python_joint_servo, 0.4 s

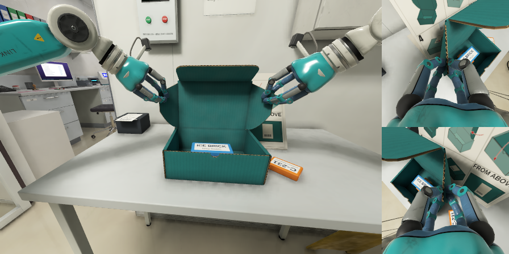R joints 51 54 -35 107 -108 59 -27, 555 -166 997, 51 58 -64, 4 -76 -65, 4, tips 0 -8 124, 8 0 123, 0 9 123, -8 0 123. L joints 53 49 -36 106 -112 60 -28, 555 128 996, 49 -60 -63, -9 -76 64, 4, tips 0 9 123, 7 0 123, 0 -8 124, -9 0 122. Torso joints 418. Base. Head 6 21. Camera 169 9 1050, 93 9 -35, 10 -100 0
right.servo_j([0.888, 0.943, -0.608, 1.874, -1.892, 1.027, -0.477])
right.gripper.move(0.004)
right.move_thumb(0.000, -0.008, 0.124)
right.move_index(0.008, 0.000, 0.123)
right.move_middle(0.000, 0.009, 0.123)
right.move_ring(-0.008, 0.000, 0.123)
left.servo_j([0.922, 0.847, -0.628, 1.855, -1.953, 1.055, -0.489])
left.gripper.move(0.004)
left.move_thumb(0.000, 0.009, 0.123)
left.move_index(0.007, 0.000, 0.123)
left.move_middle(0.000, -0.008, 0.124)
left.move_ring(-0.009, 0.000, 0.122)
torso.move(0.418)
base.move(0.000, 0.000, 0.000)
head.move(0.097, 0.358)

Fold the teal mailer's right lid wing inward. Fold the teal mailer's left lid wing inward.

right.servo_j([0.882, 0.873, -0.611, 1.949, -2.076, 1.083, -0.073])
right.gripper.move(0.000)
right.move_thumb(0.000, 0.004, 0.116)
right.move_index(-0.007, 0.000, 0.114)
right.move_middle(0.000, -0.006, 0.114)
right.move_ring(0.009, 0.000, 0.112)
left.servo_j([0.907, 0.764, -0.628, 1.931, -2.156, 1.122, -0.071])
left.gripper.move(0.000)
left.move_thumb(0.000, -0.003, 0.117)
left.move_index(-0.008, 0.000, 0.113)
left.move_middle(0.000, 0.012, 0.111)
left.move_ring(0.006, 0.000, 0.113)
